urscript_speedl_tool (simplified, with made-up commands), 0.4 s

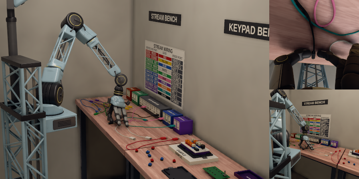R -132 810 2553, -18 96 -19, 55 -7 -84, 16, tips 0 -20 158, 30 122 160, 0 19 160, -30 124 157. Base. Camera 818, 0 23 97, 100 -1 0

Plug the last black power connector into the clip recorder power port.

speedl(in_tool([0.001, -0.001, 0.001, 0.00, 0.00, 0.00]), a=5)
rq_move(242)
set_thumb([0.000, -0.008, -0.002])
set_index([0.000, 0.000, 0.000])
set_middle([0.000, -0.002, -0.002])
set_ring([0.000, 0.000, 0.000])
set_base([0.000, 0.000, 0.000])
